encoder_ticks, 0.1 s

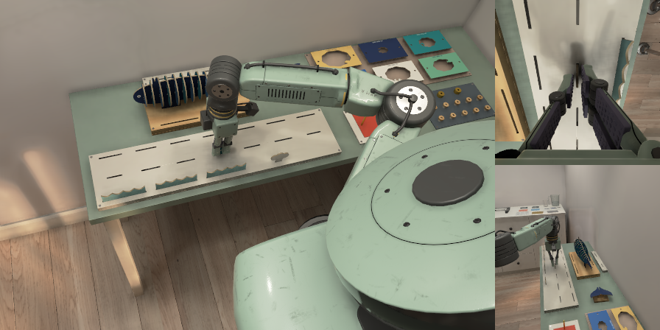R joints 54 105 -87 120 105 -85 -24, 640 51 36, 0 0 -100, -100 1 0, 10. Torso joints 556. Base. Camera 48 266 971, 47 -24 -85, -31 -94 9
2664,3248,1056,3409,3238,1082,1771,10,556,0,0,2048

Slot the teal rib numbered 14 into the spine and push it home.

2665,3248,1057,3410,3239,1081,1771,0,556,0,0,2048
